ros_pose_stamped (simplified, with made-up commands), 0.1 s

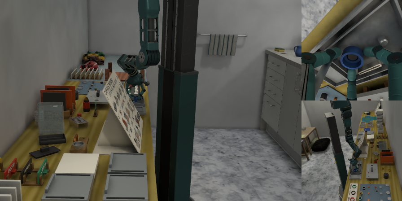R 19 -245 39, -3 -17 -99, 100 -9 -2, 50, tips 0 -32 152, 31 18 152, -28 16 151. Base. Camera 936 1643 620, -46 -84 -27, -88 47 3
pose: {position: {x: 0.0188, y: -0.2448, z: 0.0391}, orientation: {x: 0.734, y: 0.674, z: -0.068, w: 0.051}}
gripper: {position: 0.0505}
thumb: {thumb_x: 0.0000, thumb_y: -0.0324, thumb_z: 0.1518}
index: {index_x: 0.0306, index_y: 0.0177, index_z: 0.1517}
middle: {middle_x: -0.0285, middle_y: 0.0164, middle_z: 0.1513}
base: {forward: 0.0000, left: 0.0000, turn_left: 0.000}

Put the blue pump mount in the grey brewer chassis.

pose: {position: {x: 0.0210, y: -0.2430, z: 0.0704}, orientation: {x: 0.729, y: 0.679, z: -0.067, w: 0.049}}
gripper: {position: 0.0528}
thumb: {thumb_x: 0.0000, thumb_y: -0.0330, thumb_z: 0.1518}
index: {index_x: 0.0323, index_y: 0.0187, index_z: 0.1523}
middle: {middle_x: -0.0286, middle_y: 0.0168, middle_z: 0.1510}
base: {forward: 0.0002, left: 0.0000, turn_left: 0.001}
